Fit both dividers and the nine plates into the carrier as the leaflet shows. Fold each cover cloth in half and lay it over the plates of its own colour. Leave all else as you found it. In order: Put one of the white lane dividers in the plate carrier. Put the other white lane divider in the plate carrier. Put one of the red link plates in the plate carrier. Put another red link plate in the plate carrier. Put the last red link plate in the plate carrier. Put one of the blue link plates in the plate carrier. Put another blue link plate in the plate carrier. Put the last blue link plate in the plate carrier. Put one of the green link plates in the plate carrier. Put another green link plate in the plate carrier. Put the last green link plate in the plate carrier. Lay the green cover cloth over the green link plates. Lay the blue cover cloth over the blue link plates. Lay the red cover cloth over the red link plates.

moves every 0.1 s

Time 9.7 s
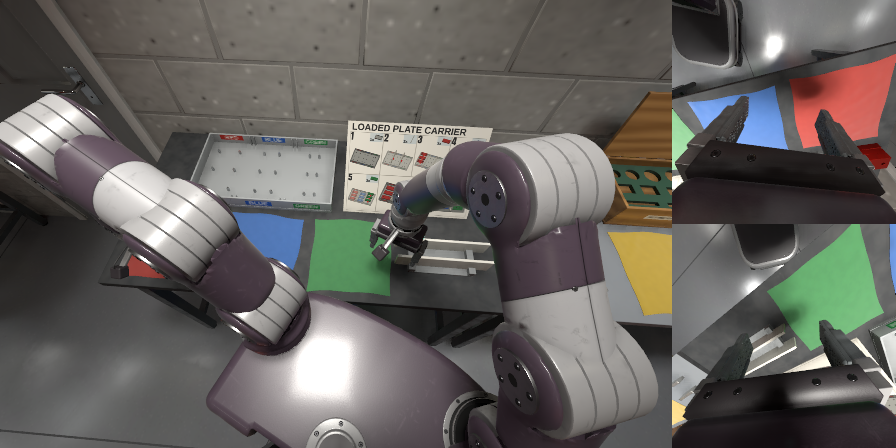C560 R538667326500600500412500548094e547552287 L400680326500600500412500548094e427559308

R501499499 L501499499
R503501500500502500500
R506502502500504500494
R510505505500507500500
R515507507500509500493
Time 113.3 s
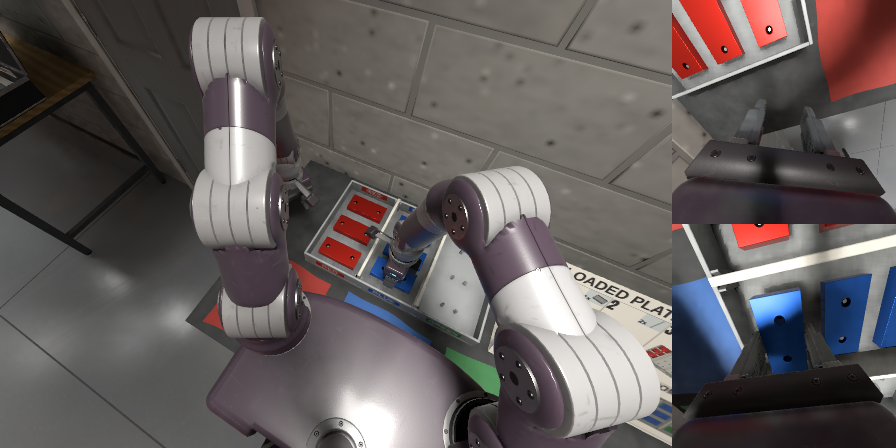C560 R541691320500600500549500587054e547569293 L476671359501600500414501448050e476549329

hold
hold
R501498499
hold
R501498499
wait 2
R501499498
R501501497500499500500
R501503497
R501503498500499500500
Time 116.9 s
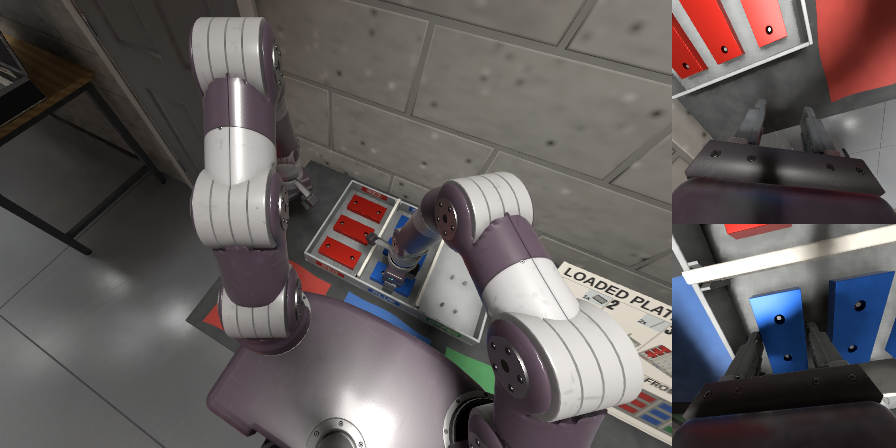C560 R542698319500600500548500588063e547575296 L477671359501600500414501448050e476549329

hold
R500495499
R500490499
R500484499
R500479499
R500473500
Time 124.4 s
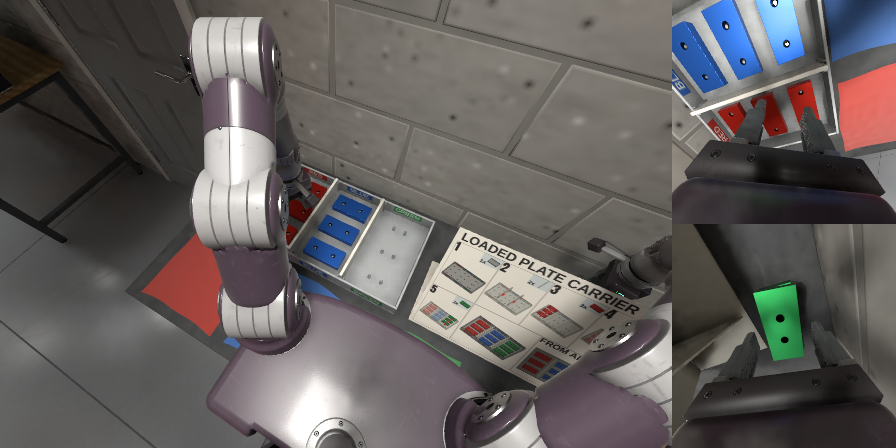C560 R661684305500600500566500575074e618582274 L476670359500600501414501448050e475549329

R498501500
R497504500
R497507500
R497508500
R498509500
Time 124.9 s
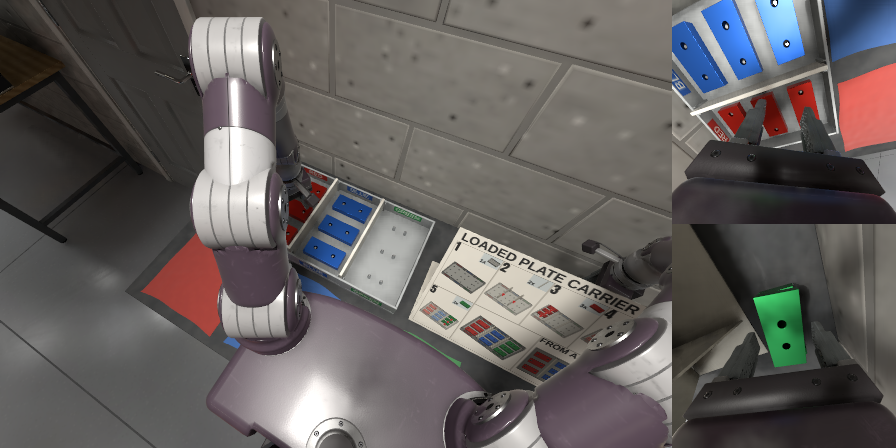C560 R660688305500600500566500575074e618584275 L476670359500600501414501448050e475549329

R499509500
R499508500
R499505500
R500502499
hold
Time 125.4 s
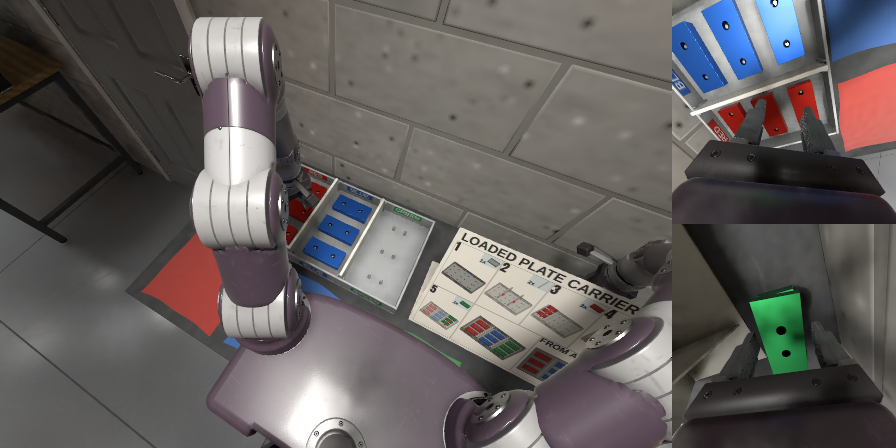C560 R660691306500600500566500575074e619587275 L476670359500600501414501448050e475549329

hold
hold
R499499499500500500460
R499499499500500500460
R499499499500500500460
R499499500500501500490
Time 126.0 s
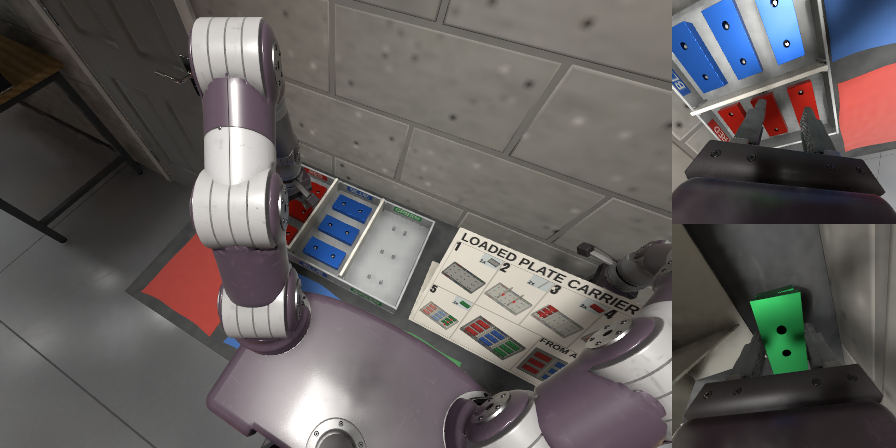C560 R660691305500600500566500575054e619587275 L476670359500600501414501448050e475549329

R499499499500501500490
R499499499500500500490
hold
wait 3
R499494499
R499489500
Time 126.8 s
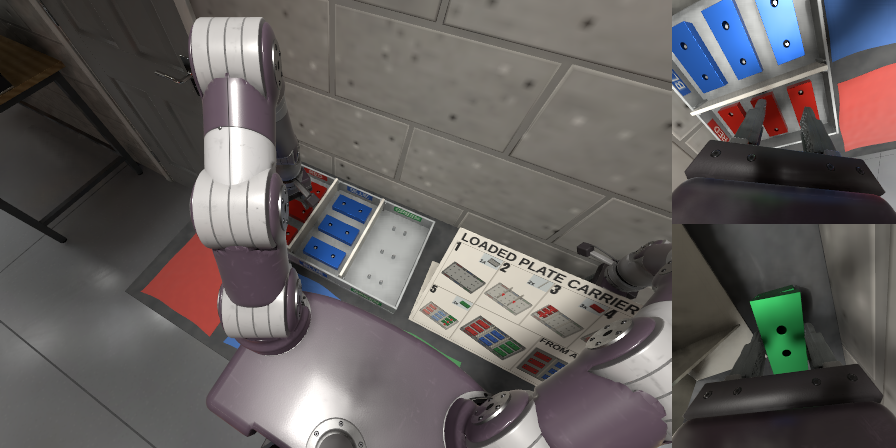C560 R660691305500600500566500575054e618586275 L476670359500600501414501448050e475549329

R499481501
R495477502
R482480509500497500500
R469486516500495500500
R461492521500495500500
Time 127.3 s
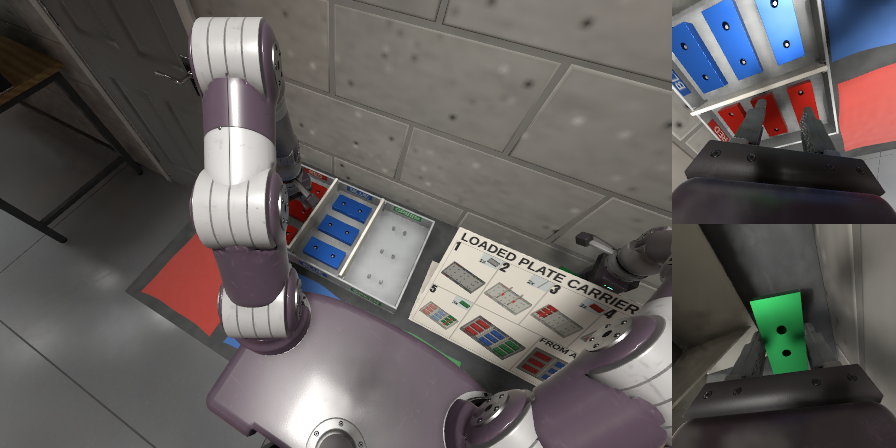C560 R653683309500600500563500578054e613578277 L476670359500600501414501448050e475549329

R458496522500495500500
R457497523500495500500
R458497522500495500500
R458498521500495501500
R458498522501495501500
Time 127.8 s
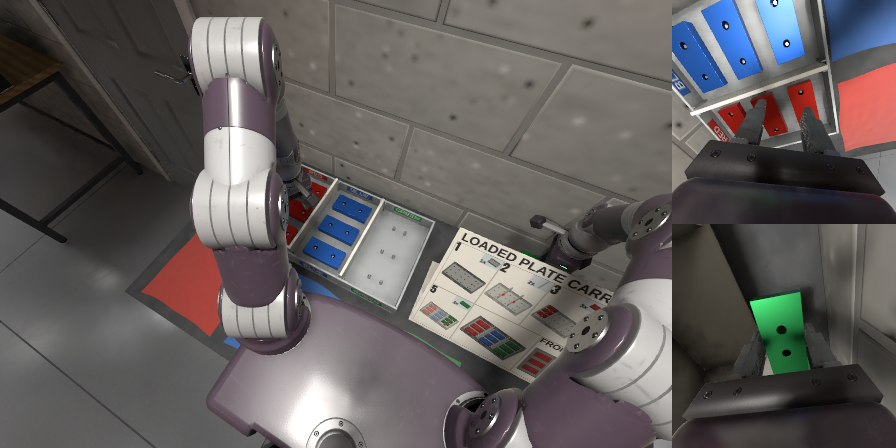C560 R632682321501600500556500583054e601573284 L476670359500600501414501448050e475549329

R458498522501496501500
R459498522500497500500
R458498521500498500500
R458498521500498500500
R458498521
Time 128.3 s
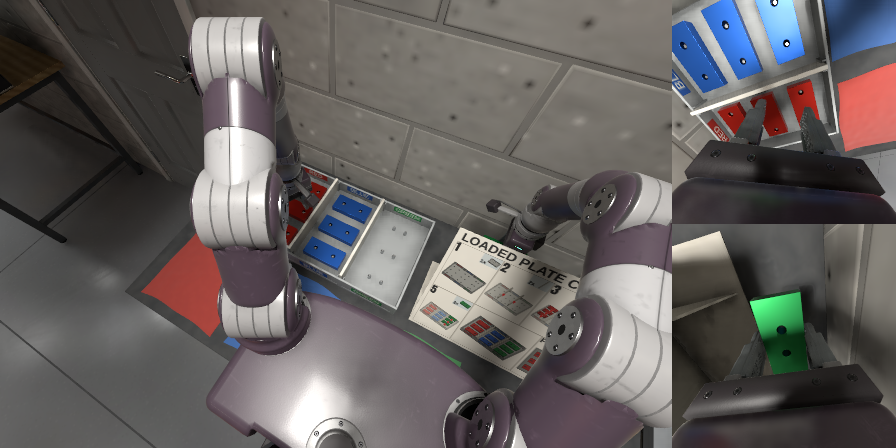C560 R610681333501600500552500586054e589572292 L476670359500600500414501448050e475549329

R458499521501498501500
R458499522
R459499522
R459498521500499500500
R458498520
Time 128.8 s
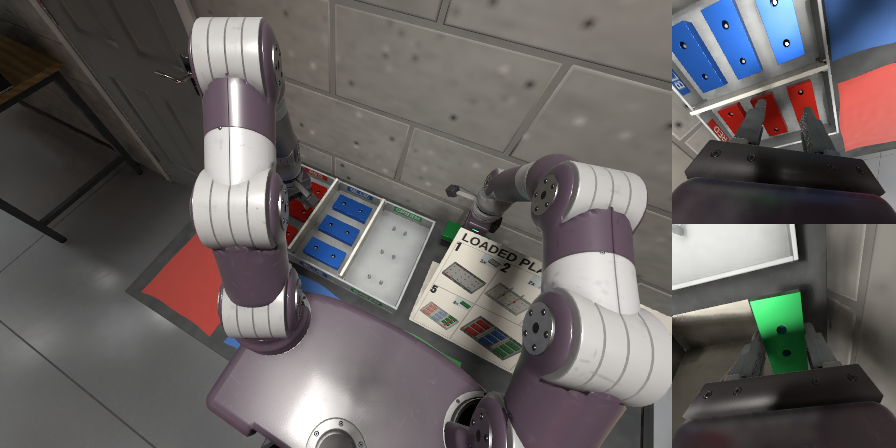C560 R588681344501600500550500587054e576573298 L476671359500600500414501448050e475549329

R457498518501499501500
R457499517501499501500
R456499515
R455498514
R455498513
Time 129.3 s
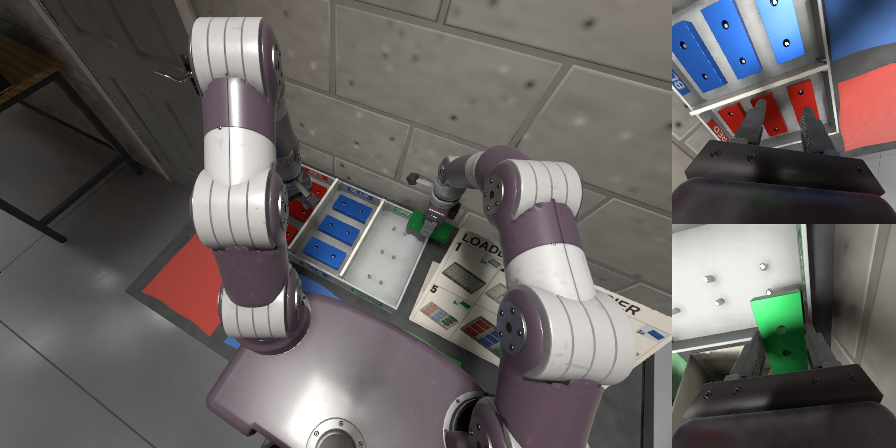C560 R565681353500600500549500587054e563576302 L476671359500600500414501448050e476549329

R458500512
R468507509
R481515505
R492517502
R498515500
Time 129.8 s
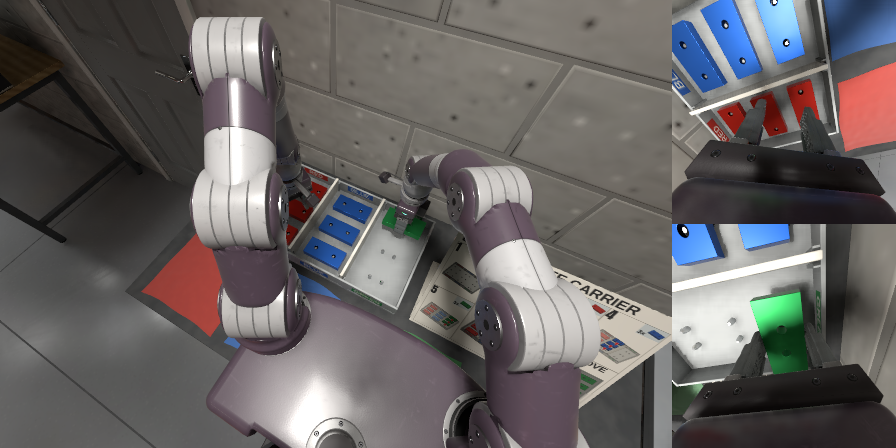C560 R551687358500600500549500587054e555583306 L477671359501600500414501448050e476549329

R500511499
R500507499
hold
hold
R500498498
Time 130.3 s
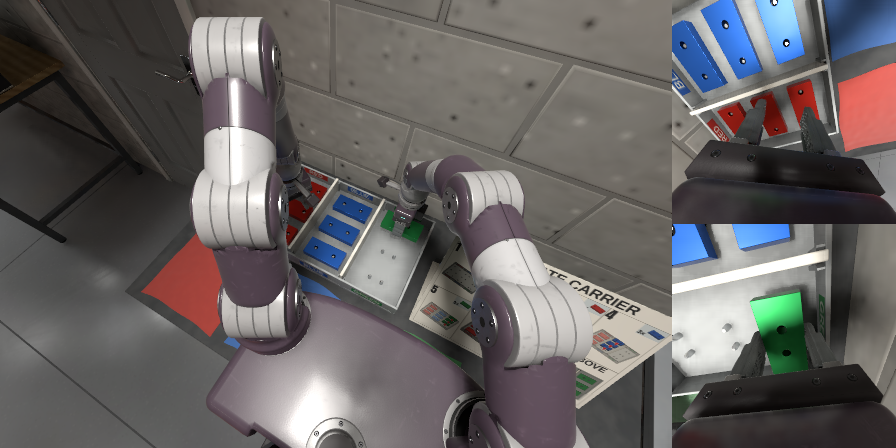C560 R551691358500600500549500587054e555586307 L476671359501600500414501448050e476549329

hold
hold
R500500499
R500502498
R500504498
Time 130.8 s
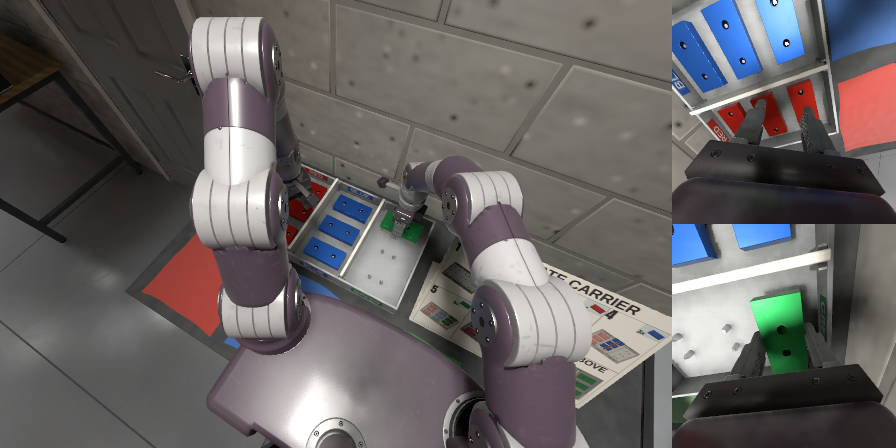C560 R551692358500600500549500587054e554587307 L476671359501600500414501448050e476549329

R500504498
R500504498
R500503498
R500503498
R501503499
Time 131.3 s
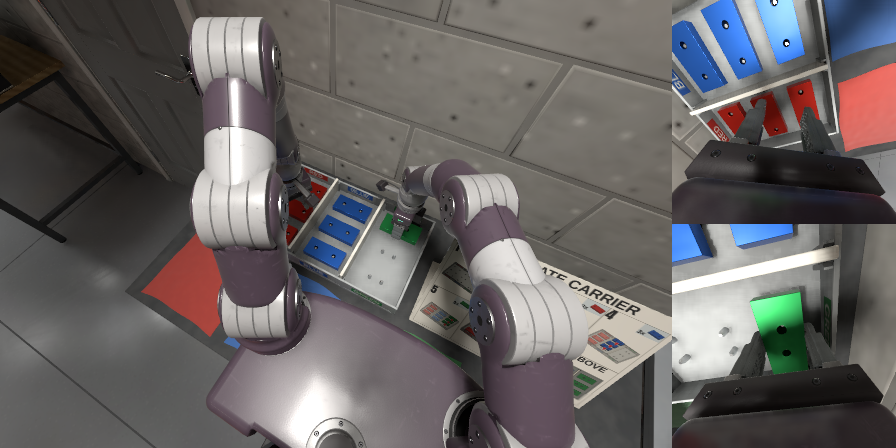C560 R550695358500600500549500587054e554589307 L476671359501600500414501448050e476549329

R500504498
R500504499
R500504499
R500504498
R501503498
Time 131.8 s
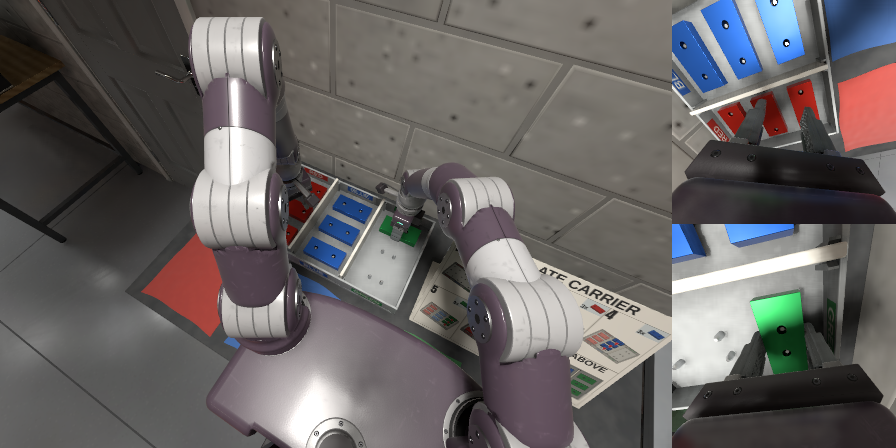C560 R550698358500600500549500587054e554591308 L476671359501600500414501448050e476549329

R501504498
R501505498
R500498499
hold
hold
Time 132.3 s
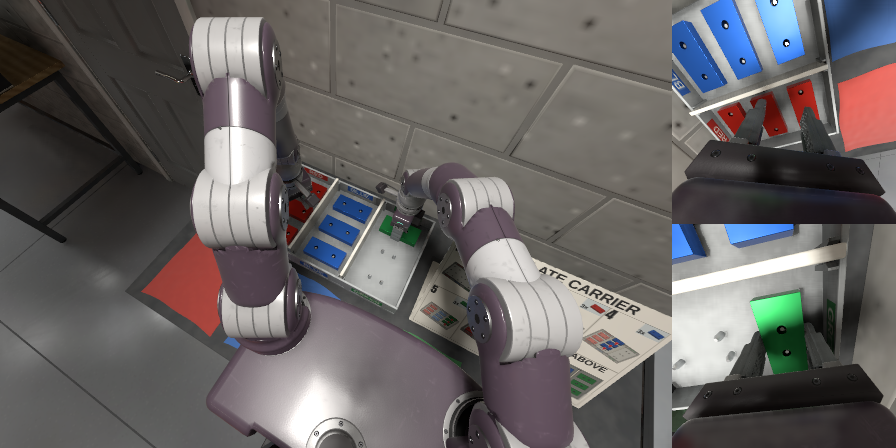C560 R550698358500600500549500587054e554591308 L476671359501600500414501448050e476549329

hold
R501498498
hold
R501499498500500500514
R500499499500500500509
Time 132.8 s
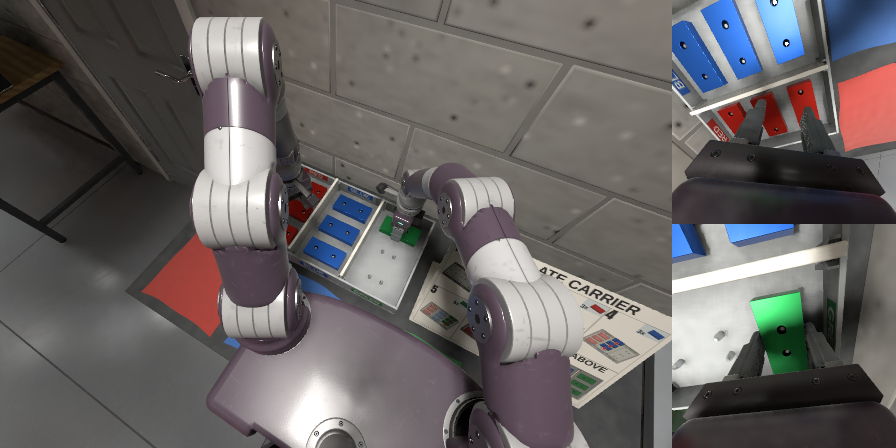C560 R551698358500600500549500587068e554591308 L476671359501600500414501448050e476549329

hold
hold
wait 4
R501499497
hold
R501499498
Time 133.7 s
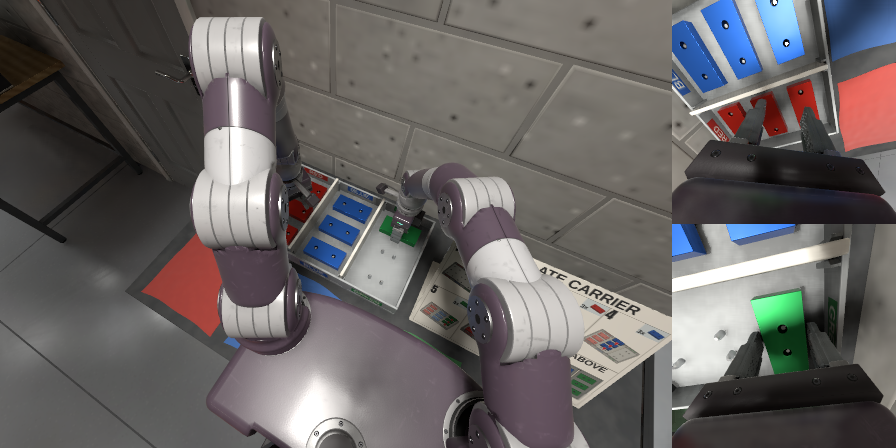C560 R551698357500600500549500587063e554591308 L476671359501600500414501448050e476549329

R501499499
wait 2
R500495499
R500491499
R500484499
R500480499
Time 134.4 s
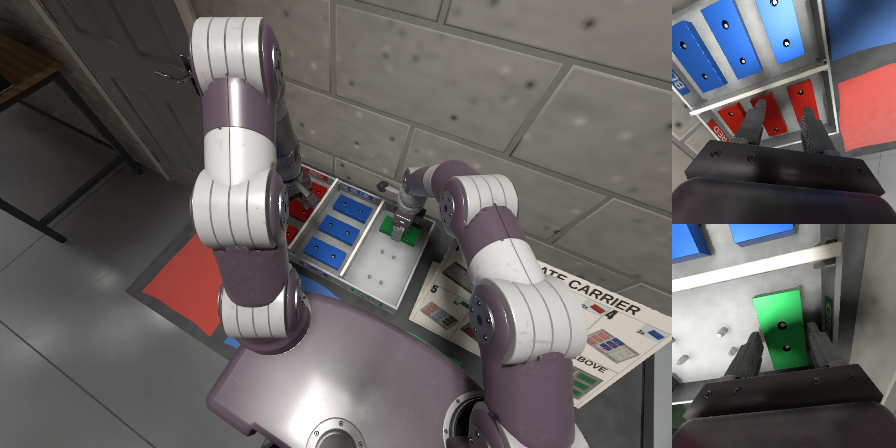C560 R551694357500600500549500587063e554589307 L476671359501600500414501448050e476549329

R503474499
R507471497499500500504
R520477494
R534489490500501500508
R542496487
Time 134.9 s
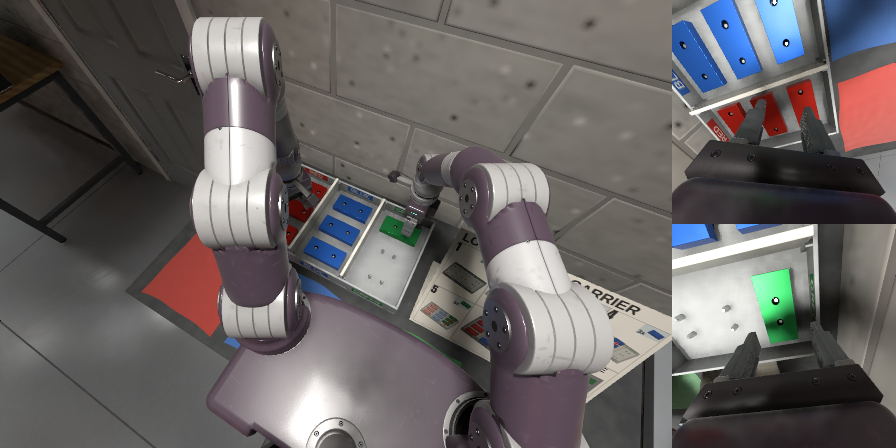C560 R559683356500600500549500587071e559579304 L477671359501600500414501448050e476549329

R544498486
R543498485
R543499484499500500503
R542499483
R542499480500501499500
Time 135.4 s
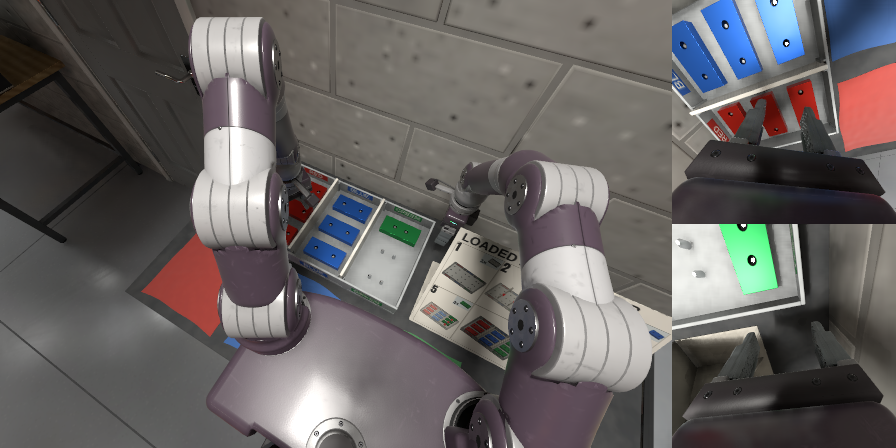C560 R581683348499600500549501587074e573576300 L476671359501600500414501448050e476549329

R541499479500502499500
R540499478
R539499477500502499500
R539500477500502499500
R540500477499502500500
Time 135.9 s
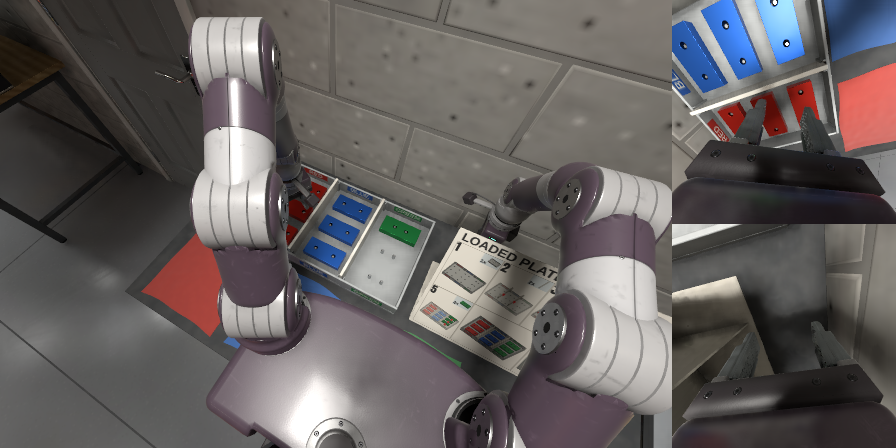C560 R602683337500600501552500585074e585573295 L476671359501600500414501448050e475549329

R540499477499502500500
R540499477500502499500
R539500477500502499500
R539499477
R539499478500502500500
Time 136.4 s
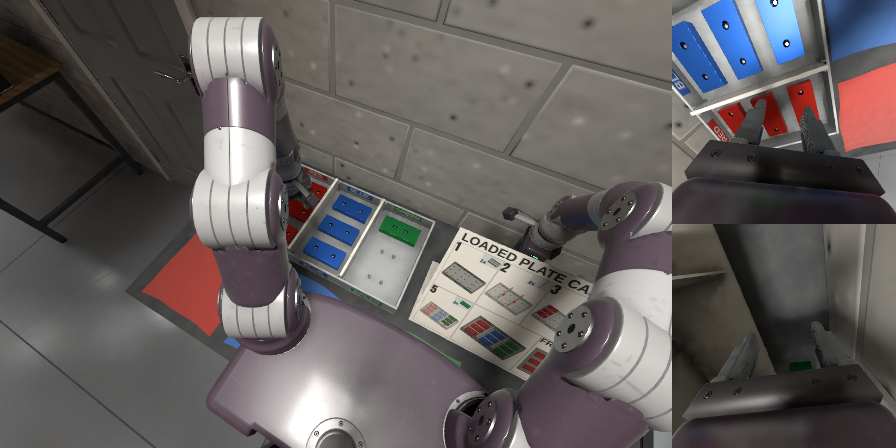C560 R621683327499600500555500584074e597573288 L476670359501600500414501448050e475549329

R539500477
R539500477500502499500
R539499478
R539499478499502499500
R539500477499502499500
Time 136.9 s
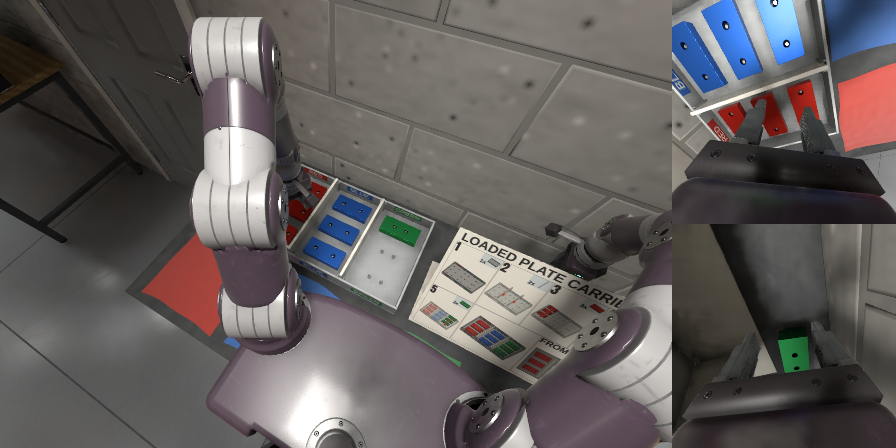C560 R643683314499600500557500582074e609576280 L476670359501600501414501448050e475549329

R539500478500502499500
R535504481
R528510483500501499500
R517515489
R507519495
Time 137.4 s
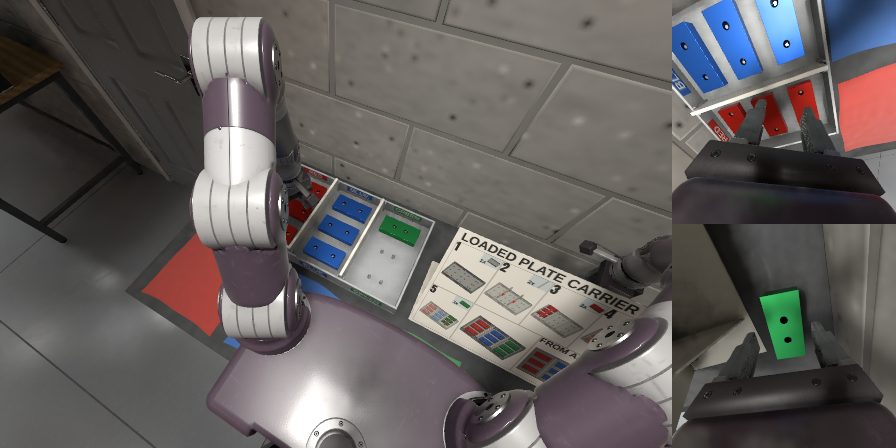C560 R659686306500600500559500581074e618584275 L476670359500600501414501448050e475549329

R502519499500501500500
R500516500
R499512500
R499508499
R499504499
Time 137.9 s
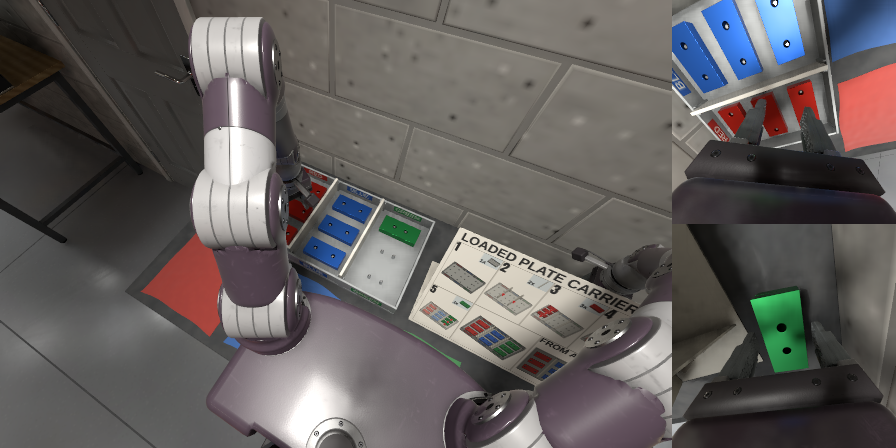C560 R660696305499600500560501580074e619590276 L476670359500600501414501448050e475549329

hold
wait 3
R499499500
R498499500
hold
hold
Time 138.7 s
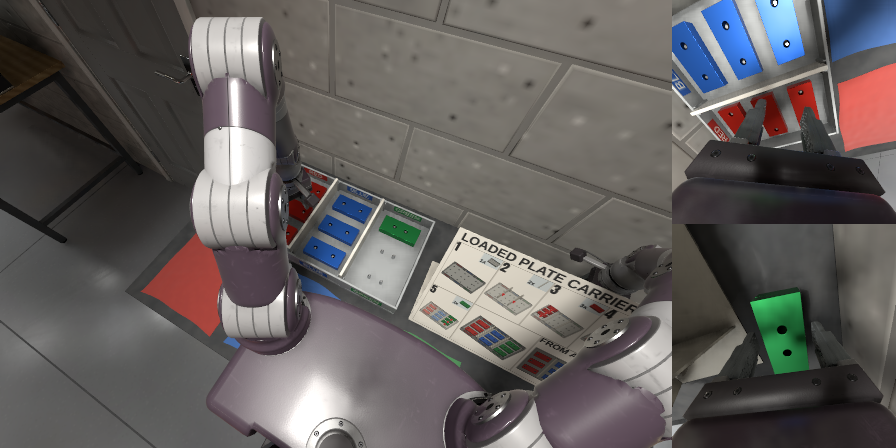C560 R660696305500600500560500580074e619590276 L476670359500600501414501448050e475549329

hold
R500499499500500500460
R500499499500500500460
R499499499500500500460
R499499500500500499490
R499499500500500499490
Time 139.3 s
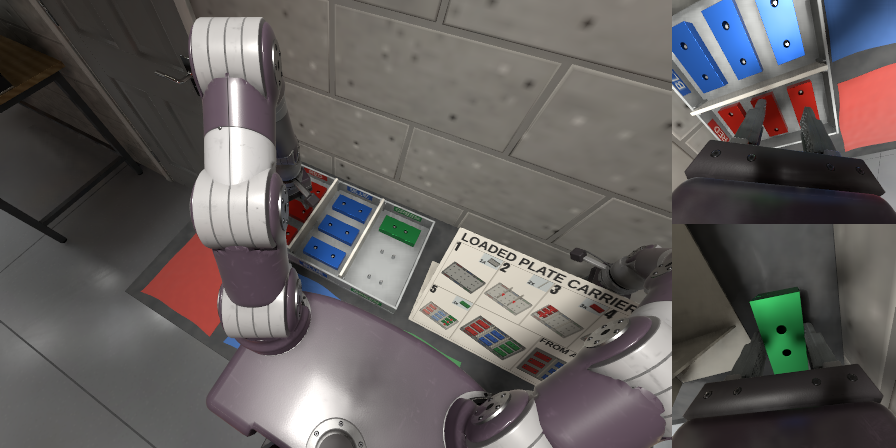C560 R660696305500600500560500580054e619590276 L476670359500600501414501448050e475549329

R499499500500500500490
hold
R500499499
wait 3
R500494499
R500489499
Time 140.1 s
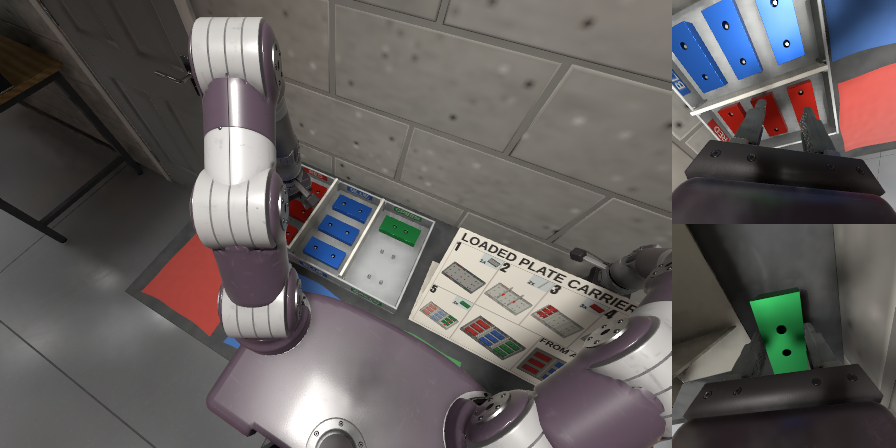C560 R660696305499600500560501580054e619590276 L476670359500600501414501448050e475549329

R499482500
R498477500
R494471502
R488470505500499500500
R477479512500498500500
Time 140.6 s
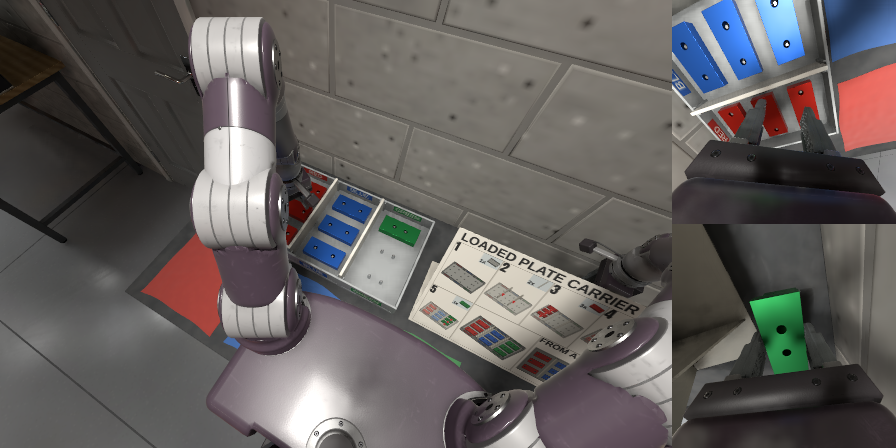C560 R658684306500600500560500580054e616580275 L476670359500600501414501448050e475549329

R466490519500497500500
R460497521500497500500
R460497522500496500500
R460498521
R460497521501497500500
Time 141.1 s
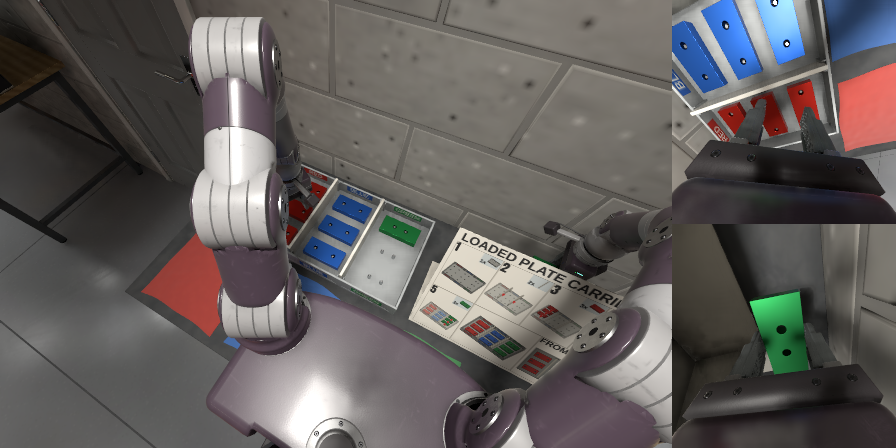C560 R639682317501600500555500583054e605574282 L476670359500600500414501448050e475549329

R460498521501497500500
R460498521500497500500
R460498521500498501500
R460498521501498501500
R460498521
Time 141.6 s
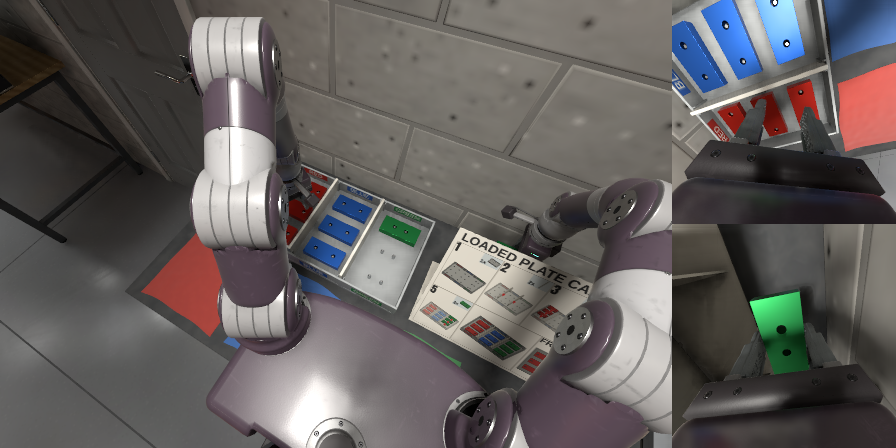C560 R618682329501600500551500586054e593572289 L476670359500600500414501448050e475549329

R460499520500499500500
R460498520
R460498520
R460499520501499501500
R460499520
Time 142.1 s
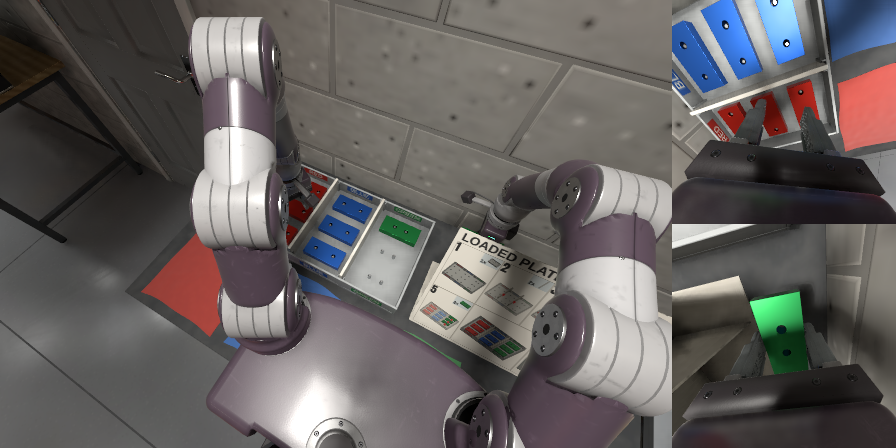C560 R597682339501600500550500586054e581572295 L476671359500600500414501448050e475549329

R460498520
R460498520500499500500
R460499520
R461499520
R460498518
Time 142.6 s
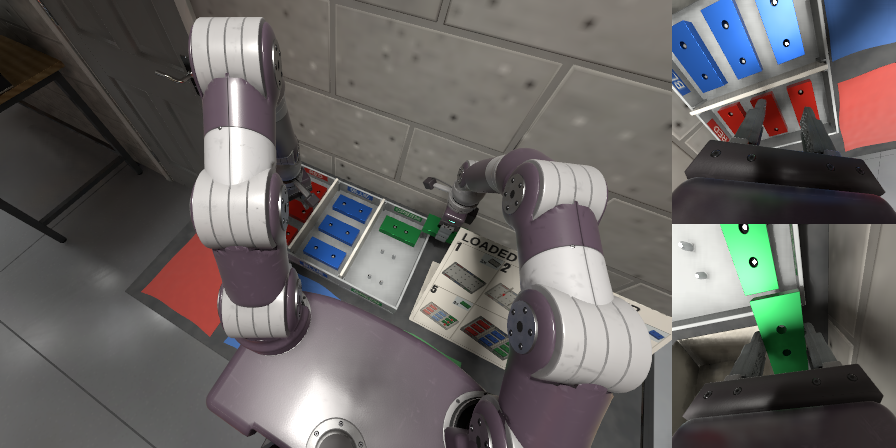C560 R576682350501600499549500587054e569576301 L476671359500600501414501448050e476549329

R459498515501499501500
R457499505
R457499496
R460498485
R464498476
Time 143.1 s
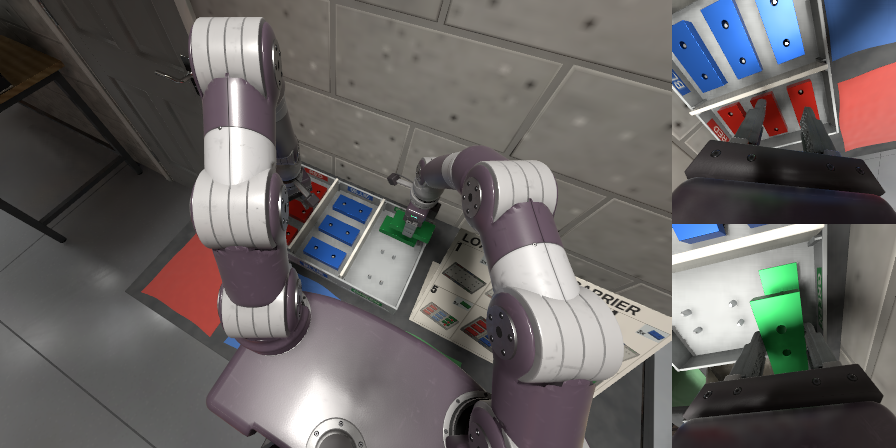C560 R556682353501600500549499587054e556576302 L476671359500600500414501448050e476549329

R468499470
R471502468
R478508475
R487514484
R494516492
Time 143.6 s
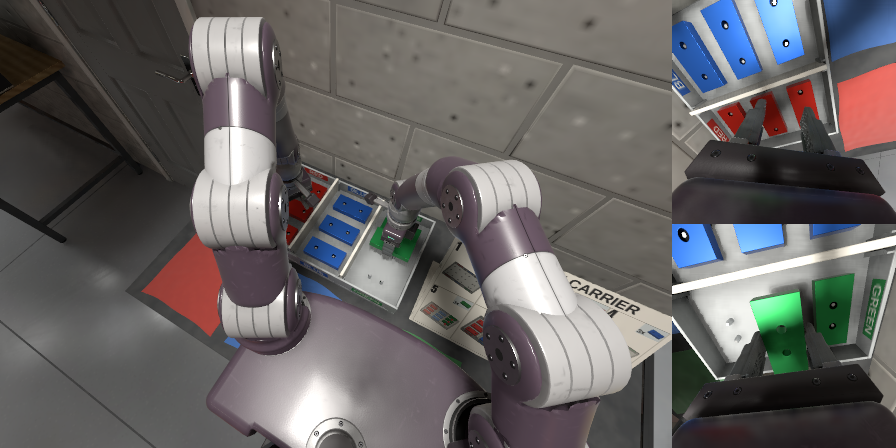C560 R541686340501600500549499587054e548573298 L477670359501600500414501448050e476549329

R498514496
R500510497
R500507497
hold
R500499499
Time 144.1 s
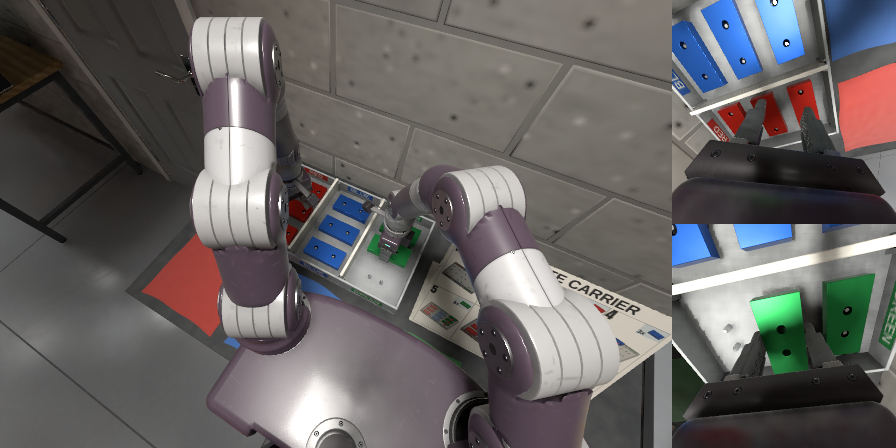C560 R540691338500600500549500587054e547577300 L476671359501600500414501448050e476549329

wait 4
R501498498
hold
hold
R501498499
hold
R501499499
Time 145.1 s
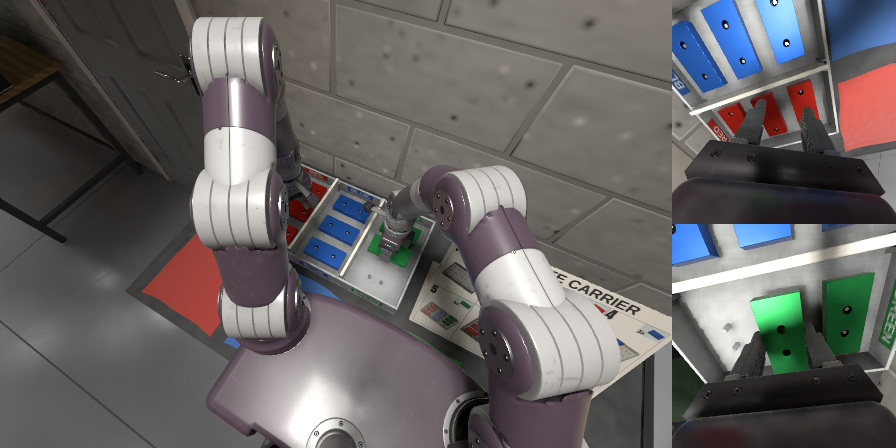C560 R540691338500600500549500587054e547576299 L476671359501600500414501448050e476549329

R501501499
R501502499500501500500
R500503499
R500503499
R500503499
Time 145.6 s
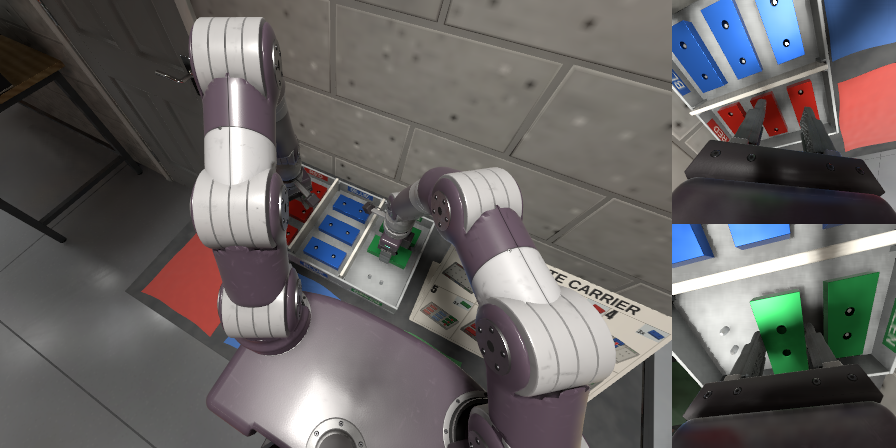C560 R540694338500600500549500587054e547578300 L476671359501600500414501448050e476549329

R501503499
R501503499
R500503498
R500503498
R500503499
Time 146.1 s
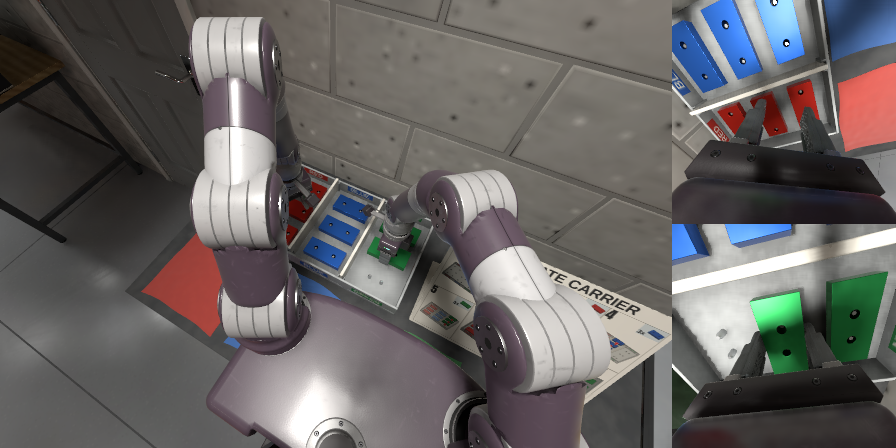C560 R540696338500600500549500587054e547580301 L476671359501600500414501448050e476549329

R501503499
R500503499
R500503499
R501504499
R500498499
